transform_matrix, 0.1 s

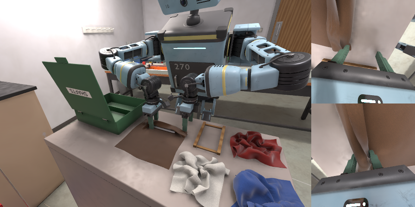R 433 -82 14, 0 0 -100, 100 -1 0, 38. L 372 74 22, 0 0 -100, -100 2 0, 80. Base. Camera 946 226 420, -78 -44 -44, -47 88 -5
right matrix: 0.006 1.000 0.001 0.433 1.000 -0.006 0.002 -0.082 0.002 0.001 -1.000 0.014; gripper: 0.038
left matrix: -0.018 -1.000 -0.002 0.372 -1.000 0.018 -0.003 0.074 0.003 0.002 -1.000 0.022; gripper: 0.080
base: 0.000 0.000 0.000

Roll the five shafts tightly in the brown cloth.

right matrix: 0.009 1.000 0.001 0.434 1.000 -0.009 0.003 -0.082 0.003 0.001 -1.000 0.014; gripper: 0.035
left matrix: -0.018 -1.000 -0.002 0.379 -1.000 0.018 -0.003 0.073 0.003 0.002 -1.000 0.022
